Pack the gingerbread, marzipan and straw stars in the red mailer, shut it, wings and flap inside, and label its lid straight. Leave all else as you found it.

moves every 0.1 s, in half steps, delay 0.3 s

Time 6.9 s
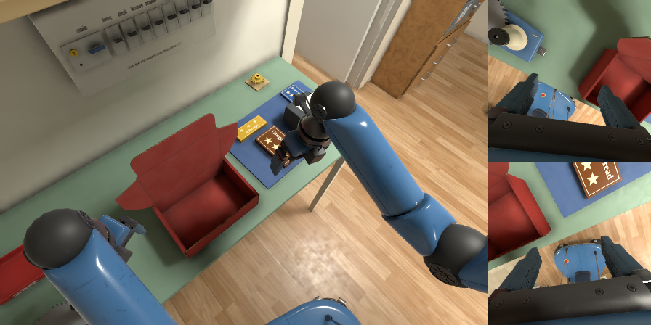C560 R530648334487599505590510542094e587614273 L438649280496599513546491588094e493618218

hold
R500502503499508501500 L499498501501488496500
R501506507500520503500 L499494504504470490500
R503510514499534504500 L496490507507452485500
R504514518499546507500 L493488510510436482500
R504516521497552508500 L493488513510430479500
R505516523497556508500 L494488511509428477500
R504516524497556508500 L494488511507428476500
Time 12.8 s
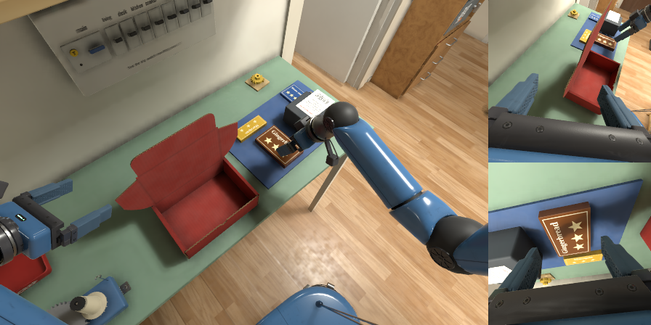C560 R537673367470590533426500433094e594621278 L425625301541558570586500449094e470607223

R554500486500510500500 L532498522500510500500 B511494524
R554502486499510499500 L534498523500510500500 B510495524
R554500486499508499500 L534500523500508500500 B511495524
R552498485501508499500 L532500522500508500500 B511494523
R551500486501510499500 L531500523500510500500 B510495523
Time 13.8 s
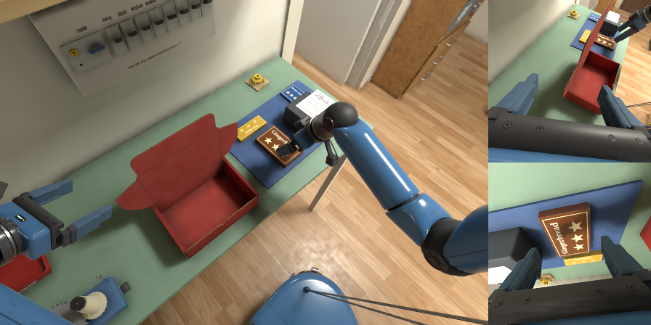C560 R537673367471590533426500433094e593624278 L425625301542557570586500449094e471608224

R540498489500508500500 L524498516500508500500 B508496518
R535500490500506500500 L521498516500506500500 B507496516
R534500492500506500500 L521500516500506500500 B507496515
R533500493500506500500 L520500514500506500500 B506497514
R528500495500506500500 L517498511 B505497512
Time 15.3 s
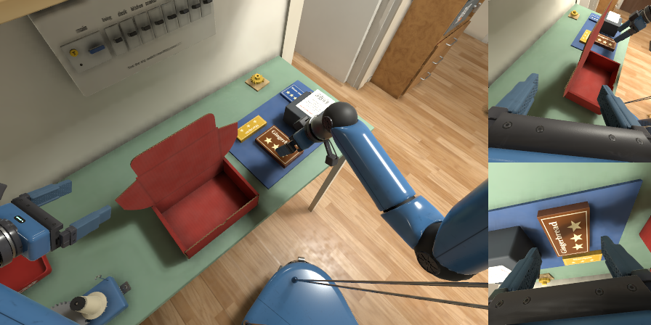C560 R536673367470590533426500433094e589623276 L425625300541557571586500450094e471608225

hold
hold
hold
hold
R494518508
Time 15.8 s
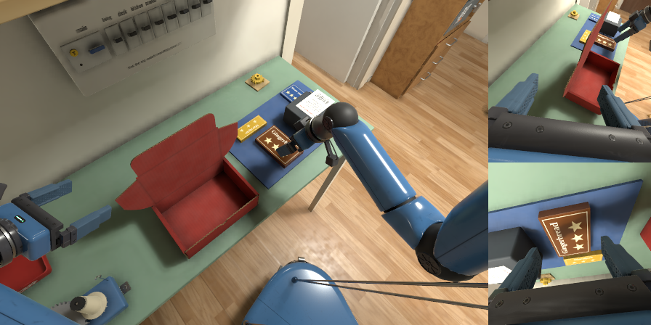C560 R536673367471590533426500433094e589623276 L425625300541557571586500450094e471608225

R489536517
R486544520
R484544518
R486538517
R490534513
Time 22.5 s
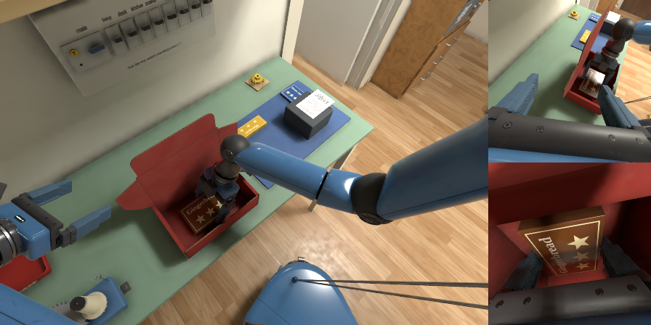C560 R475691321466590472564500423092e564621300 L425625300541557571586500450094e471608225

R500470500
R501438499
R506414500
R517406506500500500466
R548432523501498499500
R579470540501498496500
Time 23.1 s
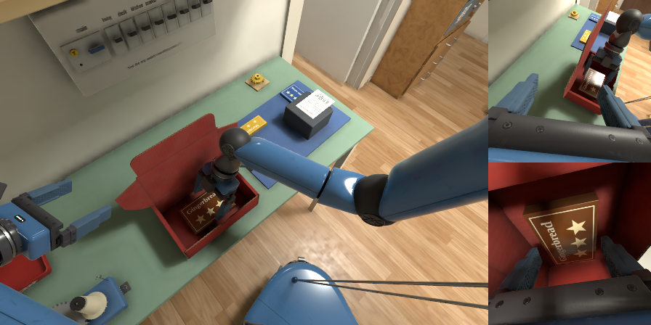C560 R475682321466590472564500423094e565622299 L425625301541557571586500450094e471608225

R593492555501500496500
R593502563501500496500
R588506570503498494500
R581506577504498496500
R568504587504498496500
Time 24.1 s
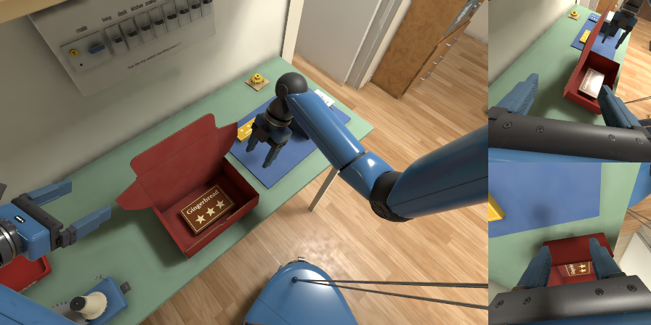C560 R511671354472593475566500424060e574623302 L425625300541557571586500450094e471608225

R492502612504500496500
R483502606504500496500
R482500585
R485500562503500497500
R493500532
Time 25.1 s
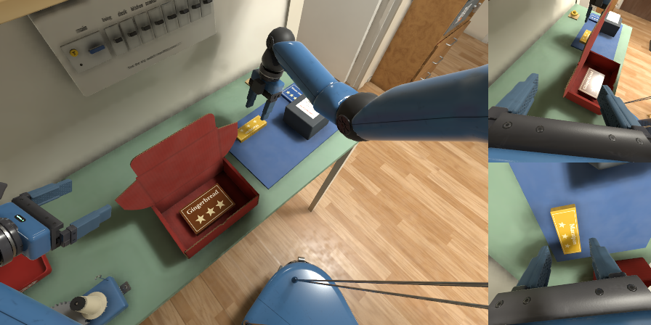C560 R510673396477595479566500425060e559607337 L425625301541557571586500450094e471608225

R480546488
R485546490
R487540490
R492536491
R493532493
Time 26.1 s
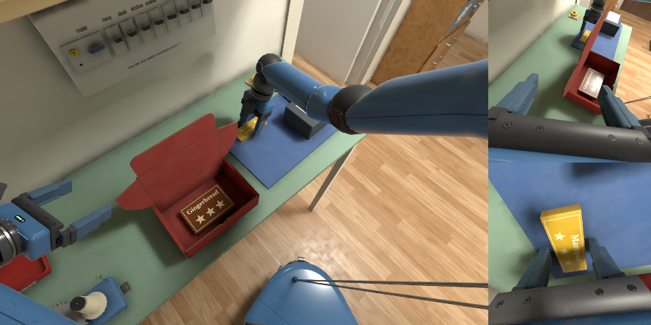C560 R504690392477595480566500425060e554604339 L425625300541557571586500450094e471608225

R500498500501500501460
R501500499500500500460
hold
R500500500500500500460
R500498500500500500490
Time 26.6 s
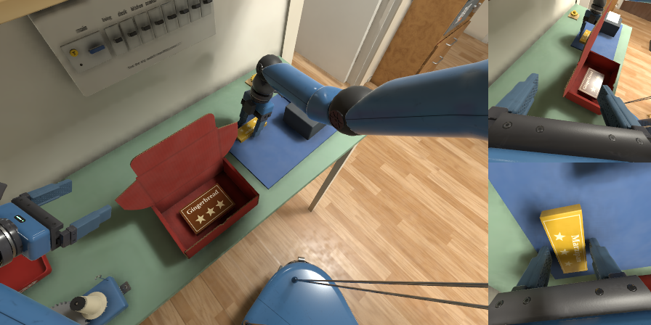C560 R504690392477595481566501425055e555604339 L425625300541557571586500450094e471608225

R500498500500500500490
R500500500500500500490
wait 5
R500474500
R500444500
R501418499
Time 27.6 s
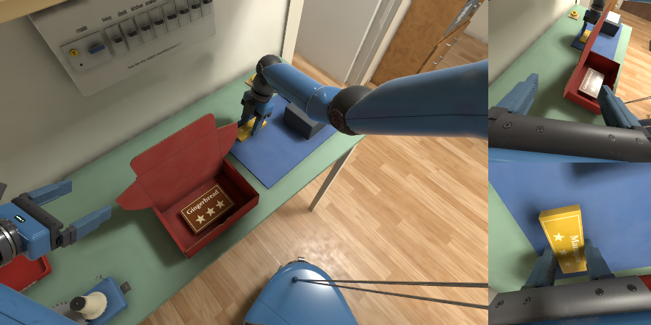C560 R504690392477595480566500425044e554604339 L425625300541557571586500450094e471608225

R503404494
R519414476
R536438454
R549470430
R552492413497502500500
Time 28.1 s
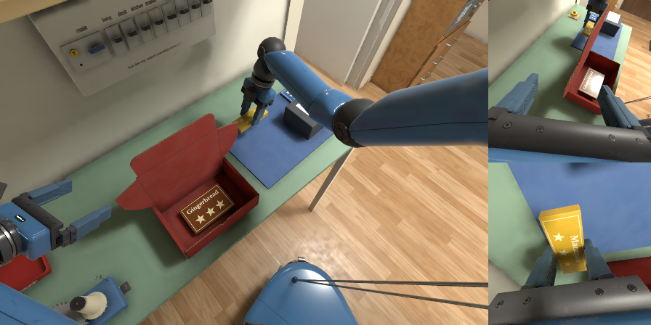C560 R505674392477595481566501425044e557608334 L425625301541557571586500450094e471608225

R539502400
R521504396
R497506394
R477506397
R457504405
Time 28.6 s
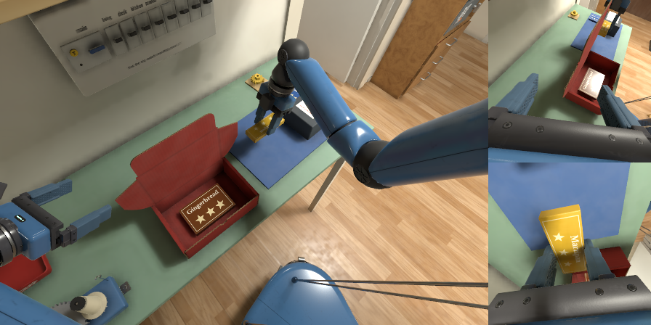C560 R516665372476595481565501424044e569619314 L425625301541557571586500450094e471608225

R441502412
R430502417
R423504424
R417502433
R411500438
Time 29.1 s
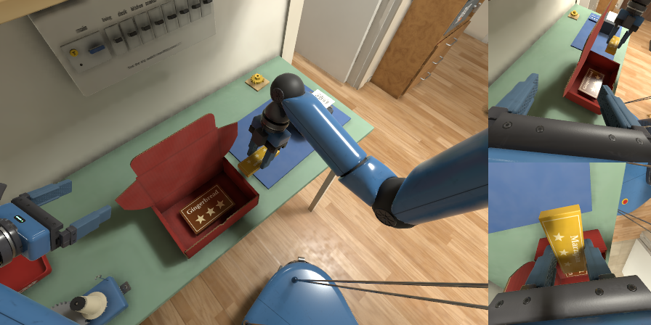C560 R508667345477595481565500424044e575623298 L425625300541557571586500450094e471608225

R409502441499502501500
R411502447
R425500458
R445498470
R470498484
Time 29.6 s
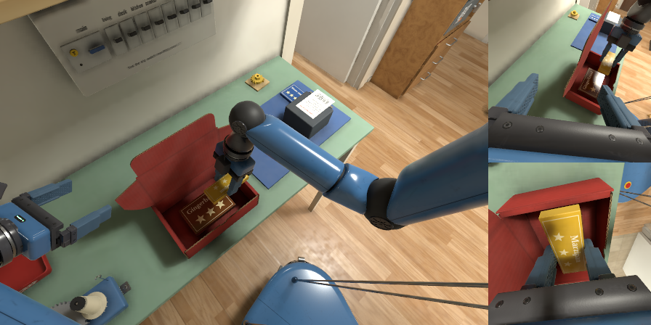C560 R485668326477595481565500424044e568622298 L425625300541557571586500450094e471608225

R490498496
hold
hold
R501526501
R500552503500502500500
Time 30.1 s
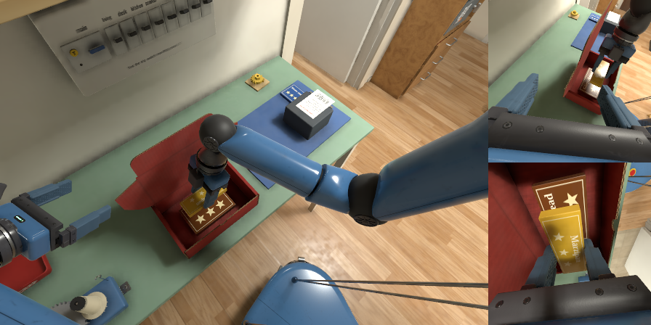C560 R473668319477595480564500423044e560621299 L425625300541557571586500450094e471608225

R500566500
R500568500
R501556501
R501536501501500501516
R500518500
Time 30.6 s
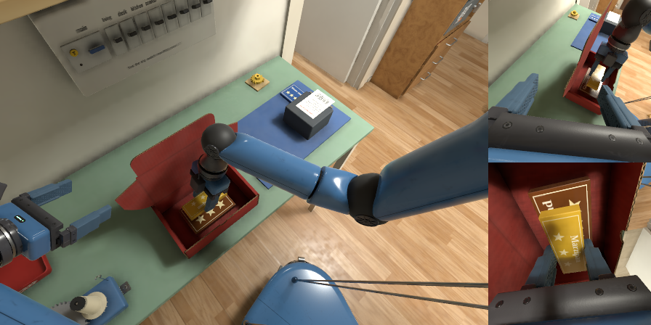C560 R473677319476595480564500423044e560621299 L425625300541557571586500450094e471608225

hold
hold
hold
hold
hold
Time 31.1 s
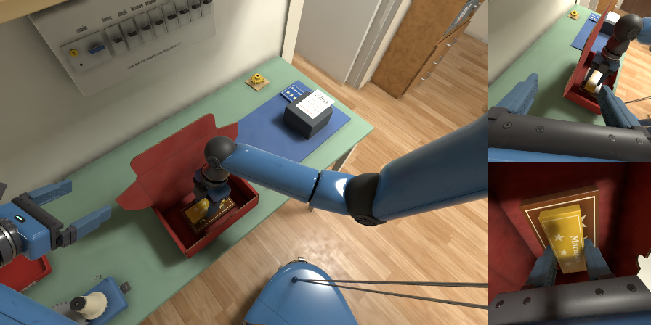C560 R473686319476595481564501423049e560620299 L425625300541557571586500450094e471608225

hold
hold
hold
R500472500
R503444500500500500530
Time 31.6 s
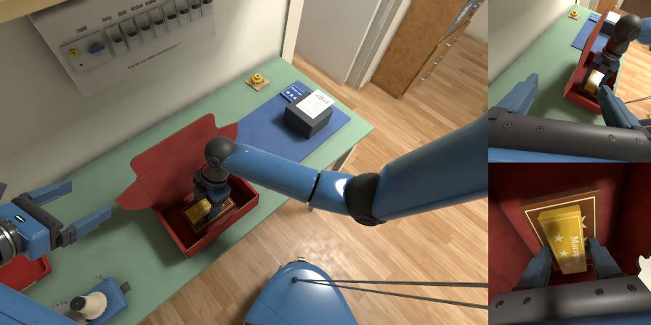C560 R473687319476595481564500423060e560621299 L425625300541557571586500450094e471608225

R511424506500504500500
R524412513500510500500
R546420524499518499500
R566436536499524499500
R576448543499530499500
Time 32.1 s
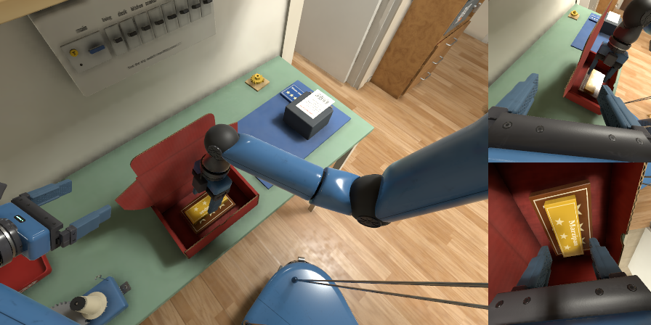C560 R474673320475595482562501421060e562621299 L425625300541557571586500450094e471608225

R577454550500532497500
R577458556501534499500
R577464562500534500500
R576470566499534499500
R576474569500536497500
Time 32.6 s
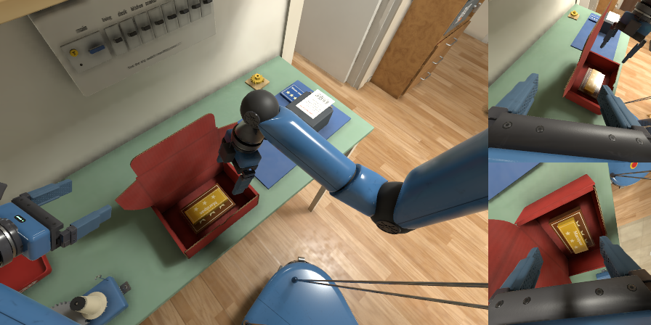C560 R493657332472595488540501408090e572623296 L425625300541557571586500450094e471608225

R573480574501536499500
R569486578500536500500
R566494581499536499500
R564498585501536499500
R561504588501536499500
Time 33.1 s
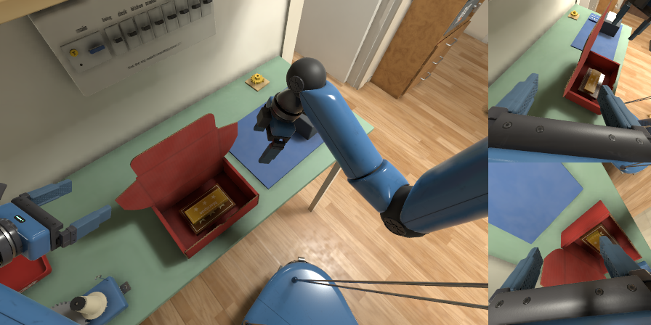C560 R513649351469595498507500400090e578624294 L425625300541557571586500450094e471608225

R557510590501534499500
R553516594501534499500
R549520595501534499500
R546524595501534499500
R543528595500532500500
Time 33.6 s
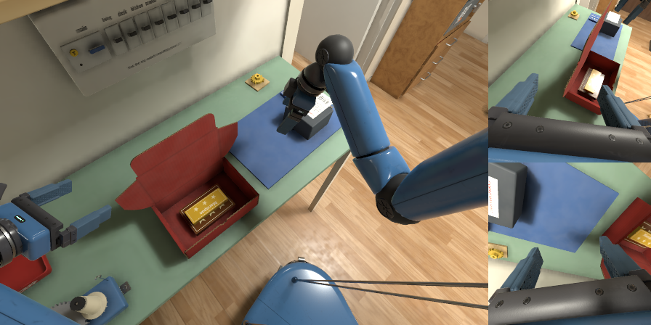C560 R529650374470595508475500403090e577623300 L425625300541557571586500450094e471608225

R540534595500532500500
R537538595501532499500
R534540595501530499500
R532540595501528499500
R529542592501528499500
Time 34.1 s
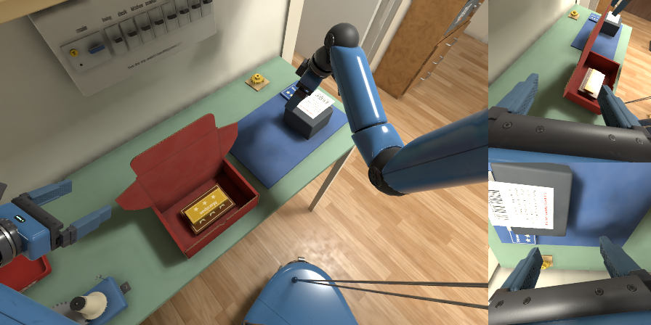C560 R541658400474595516446500416090e576620314 L425625300541557571586500450094e471608225

R525544588501526499500
R519536571501520499500
R515526552501516501500
R510514527
R504504507501502499500
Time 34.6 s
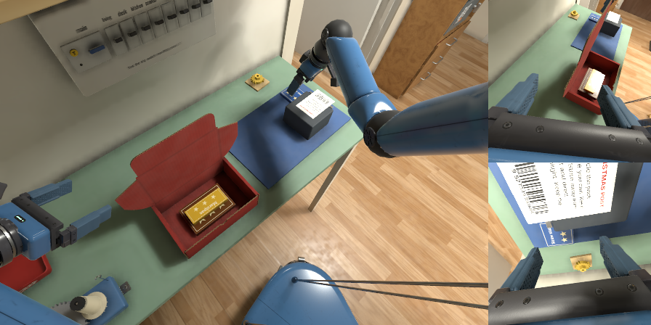C560 R548669425479595522427500431090e575613332 L425625301541557571586500450094e471608225

hold
hold
R497520503
R494542508500502500500
R493548513
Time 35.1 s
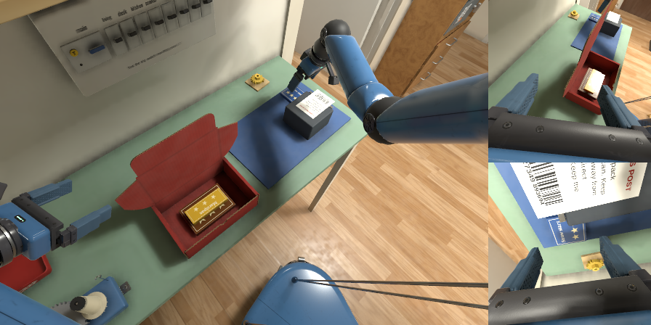C560 R550672430481595524424500435090e574610338 L425625300541557571586500450094e471608225

R493546513
R493542510501500501500
R494536508
R496530507
R494526508
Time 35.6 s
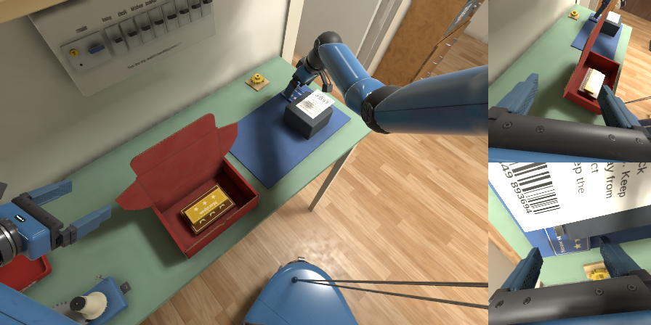C560 R548683433481595524423500436090e573607342 L425625301541557571586500450094e471608225

R496516504
hold
R501500499
R501500499500500500460
R501500499500500500460
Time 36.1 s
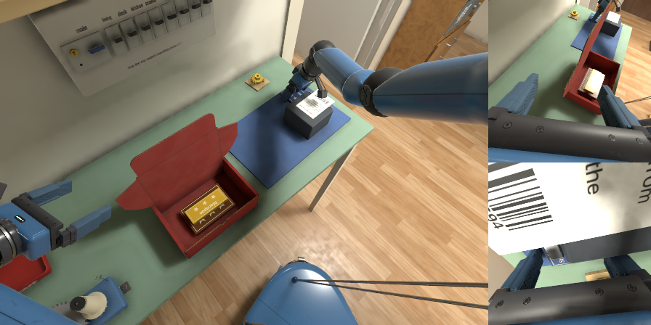C560 R546690435480595524423500436090e571601349 L425625301541557571586500450094e471608225

R500498500500500500460
hold
hold
hold
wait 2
R500498500500500500460
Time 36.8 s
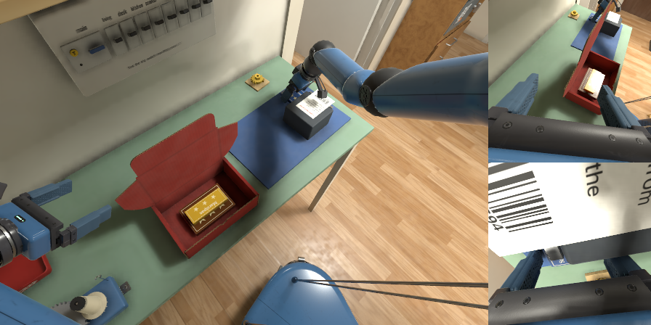C560 R547690434480595524423500436090e571601349 L425625301541557571586500450094e471608225

R500500500500500500460
R500500500500500500490
R500500500500500500490
R501500499500500500490
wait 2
R500500500
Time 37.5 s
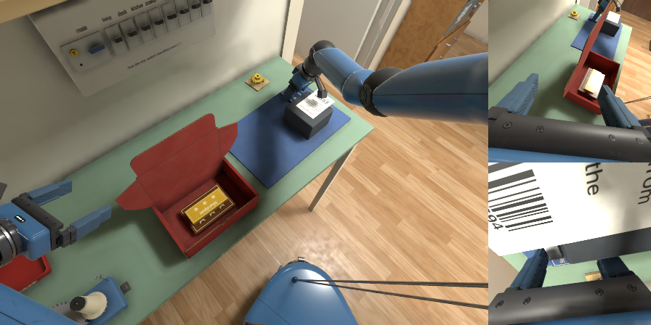C560 R546690435480595524423500436072e571601349 L425625300541557571586500450094e471608225

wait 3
R500474500
R500448500
R500424500
R500408494
R495414469
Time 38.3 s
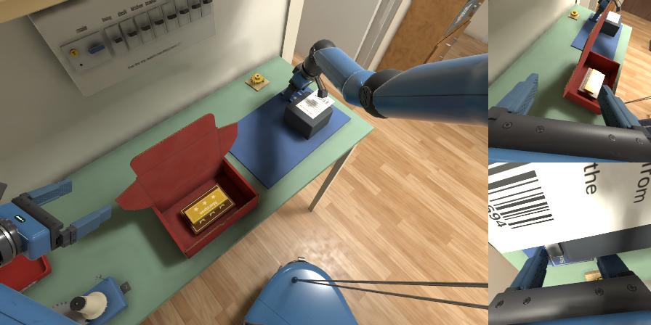C560 R547688435480595524423500436072e572603347 L425625301541557571586500450094e471608225

R486432443
R480462419
R477488405
R474502399
R468504399
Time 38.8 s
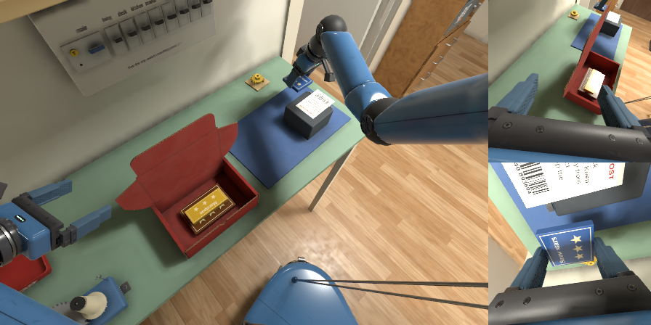C560 R545667428480595524423500436072e573611335 L425625301541557571586500450094e471608225

R466504399
R466502402
R461502403
R458502403
R456502406
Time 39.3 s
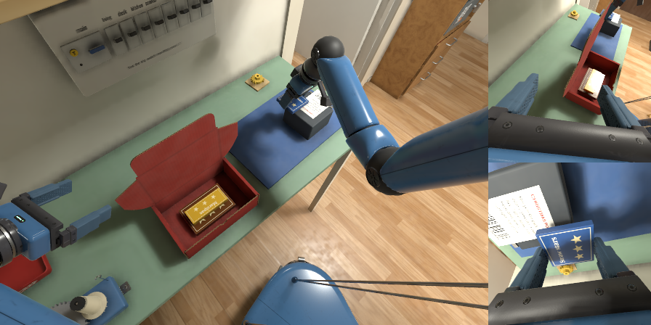C560 R538665401480595525423501436072e575621312 L425625300541557571586500450094e471608225

R451502408499500501500
R449504410
R446504413
R441502415
R437502416
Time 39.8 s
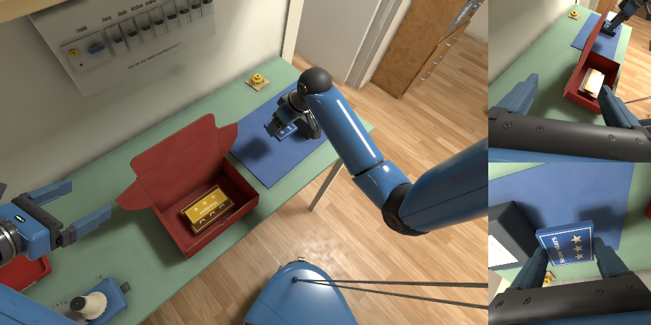C560 R526666375481595524423501436072e580624294 L425625300541557571586500450094e471608225

R433502420
R430502423
R426502427
R423502433
R420500436
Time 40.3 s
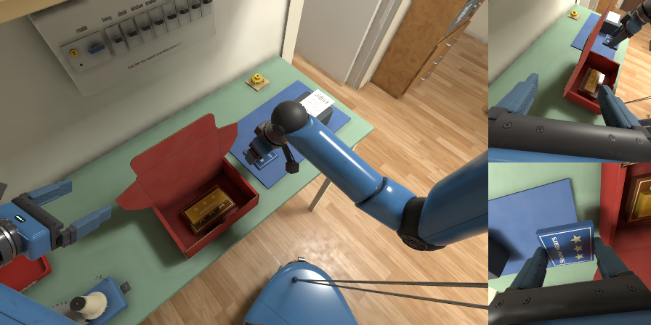C560 R510666351481595525423501436072e583624289 L425625300541557571586500450094e471608225

R416500437
R413502443
R416502448
R431500458
R449498471
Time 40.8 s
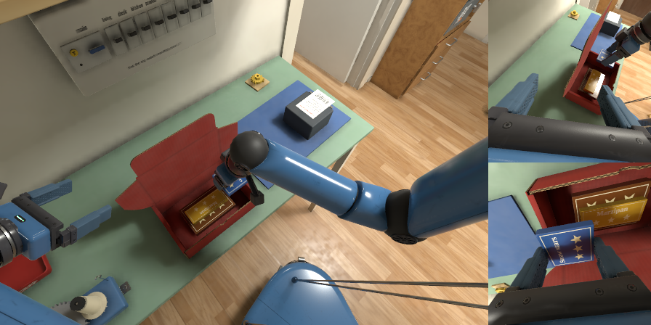C560 R488667332480595524423500436072e574624292 L425625300541557571586500450094e471608225

R472498486
hold
hold
hold
hold
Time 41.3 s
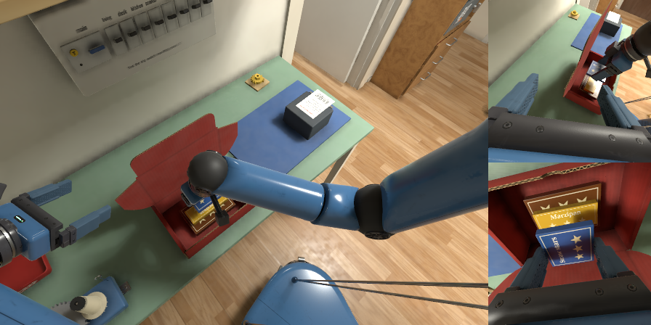C560 R472667322480595524423500436072e561621293 L425625300541557571586500450094e471608225

hold
R501522501
R503542500
R503552500
R501554501
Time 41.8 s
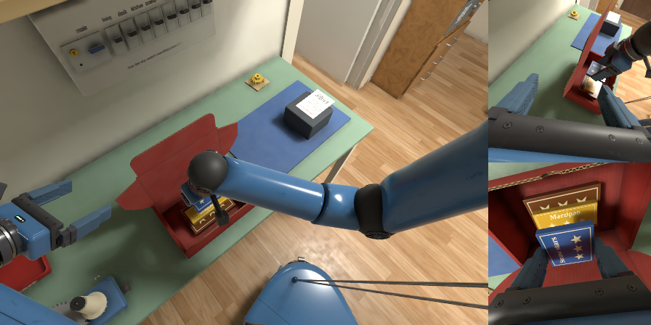C560 R472668322480595524423500436072e561621294 L425625300541557571586500450094e471608225

R500544500
R501530499500500500518
R501514499
hold
R500500500
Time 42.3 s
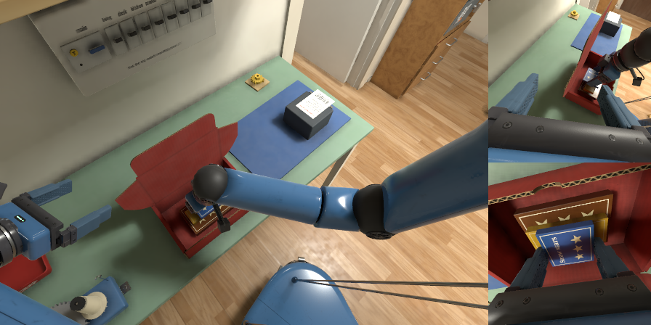C560 R472681323480595524423500436072e562622293 L425625300541557571586500450094e471608225

hold
hold
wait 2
R500472500 L503498503500502500460
R504444501500502503460 L504498504500504500460
R518428513496514513460 L507498507500504500460
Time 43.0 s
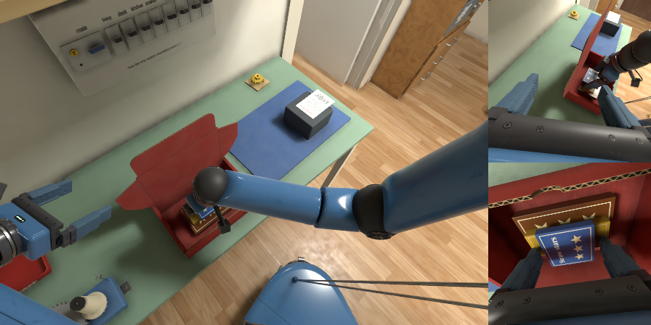C560 R472682323480595524423500436090e562622293 L425625300541557571586500450094e471608225

R534422526493526524460 L510496510500506500500
R546428536488534534500 L513494510500508500460
R552440544483540542460 L514494511500508500460
R548446546476542544466 L514496514500510500500
R541448541467540541500 L513496516500510500500
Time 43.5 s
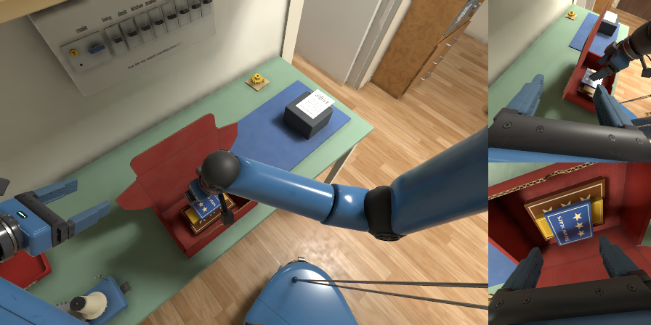C560 R476668325473594523417490445081e569623293 L426624302544557569584500446071e471607227

R532448538461536538500 L513494516500510500500
R525450537456532535500 L513496516500512500500
R519452537452528531500 L513496516500512500500
R515452536447526526500 L513494516500510500500
R510452533445522521500 L513494516500510500500
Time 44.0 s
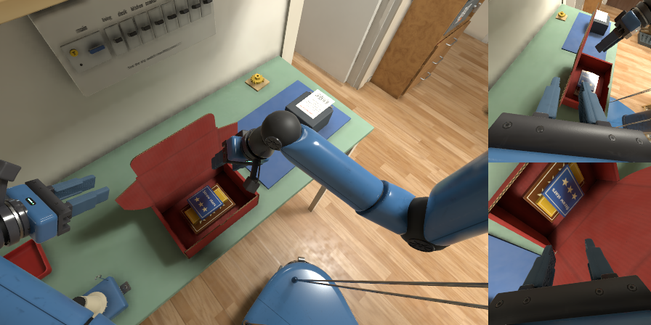C560 R488652337447583514416448486041e585624288 L430623306550557565579500439031e469605230

R507454530440518516500 L514494517501512501500
R504456530438516511500 L515496516500512500500
R498456530436514504500 L513496513499510501500
R494458528436510498500 L510496513499508501500
R494458528438508494500 L510496513500508500500
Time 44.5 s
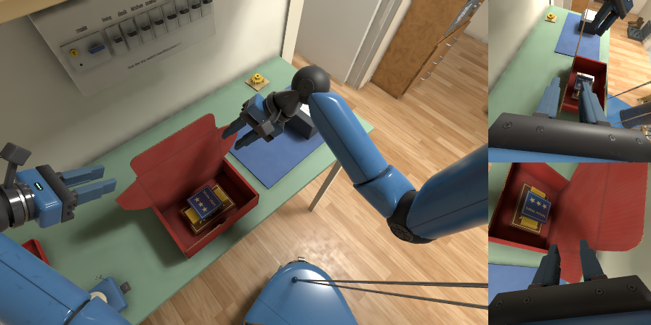C560 R492639346429570489432436536032e580624293 L434622310557557559572501430031e467602234

R493458527438506488500 L508496509501508499500
R490460524441504485500 L507496507500506500500
R490466518451502487500 L506496506500504500500
R494476514465502490500 L504498504
R499486507482502496500 L503498500500502500500
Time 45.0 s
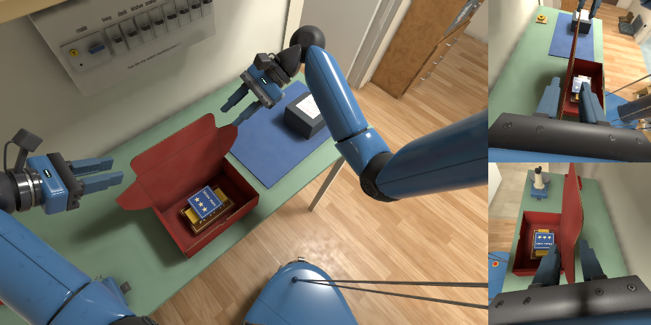C560 R490627354428555457436473572032e569620313 L437621314562557554566500425031e466599238

R500494500496500499500 L501498499
hold
hold
R480512488500500500500 L515514513500498500500
R462524476499498499500 L531530526499498499500
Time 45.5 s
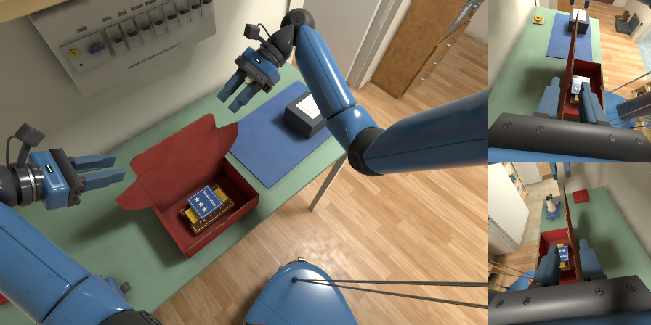C560 R489621358432547444436500577032e565616323 L437621315563557552564500423031e465598239

R454530467497498497500 L539536534499498499500
R452532466 L539536534499498499500
R459528467 L535532530
R471520473500500500475 L528524523500498500476
R486510486 L515512510
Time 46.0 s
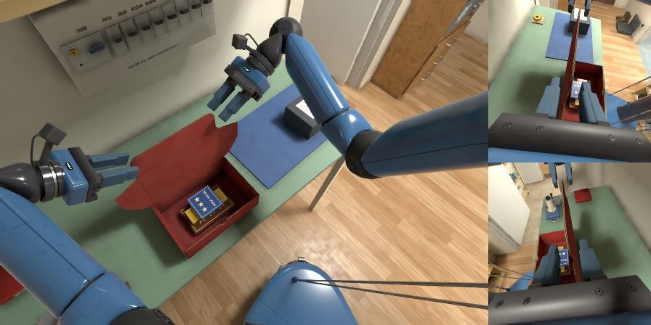C560 R482626353433547442435501576032e563616321 L443626320563557553565499424031e469601241

R496502496
L500500500
L500500500
hold
hold
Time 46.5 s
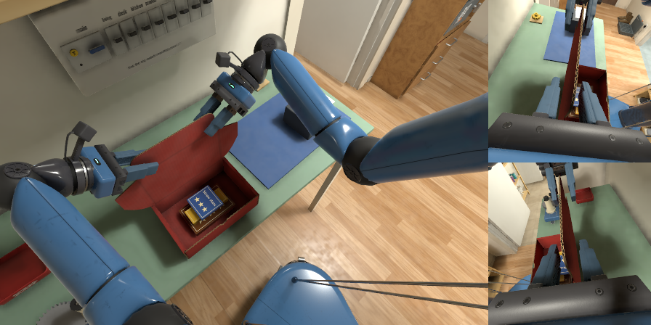C560 R475631347433547442435502576032e561617318 L449631325562557553565499424027e473602242

hold
R501498499501500501500 L501498499501500501500
R504500496511500509500 L504498496511500509500
R509500492520500517500 L507500493520500517500
R514500486528500526500 L510500487528500526500
